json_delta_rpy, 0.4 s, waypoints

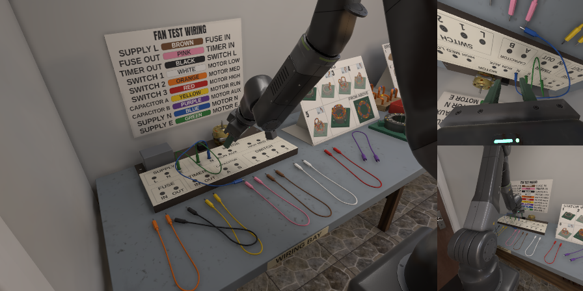R 641 88 952, 57 10 -81, -38 91 -16, 41. Base. Camera 29 431 1335, 78 -38 -49, -48 -88 -9

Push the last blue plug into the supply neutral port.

{"arm": {"position": {"x": -23.4, "y": 5.7, "z": -18.1}, "rotation": {"roll": -5.2, "pitch": 13.6, "yaw": -17.0}}, "base": {"forward": -0.1, "left": 0.1, "turn_left": 0.0}}
